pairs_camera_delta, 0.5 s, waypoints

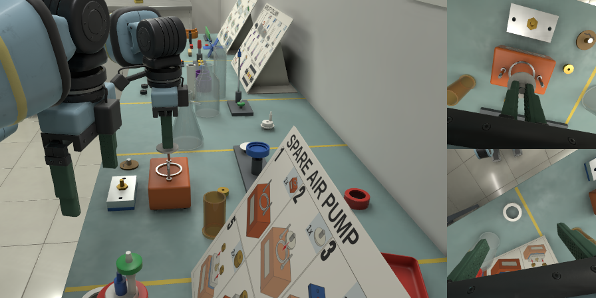R -176 43 547, -1 89 45, 15 -44 88, 110. L -114 -17 838, -1 89 45, -12 -44 89, 11. Base. Camera 494, 2 -89 -45

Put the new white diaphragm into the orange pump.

R: position x=+0 y=+0 z=+0 | L: position x=+0 y=+36 z=+18 rotation rx=+0.0 ry=-0.2 rz=+0.4 grip=-11 | base forward=+0 left=+0 turn_left=+0.0
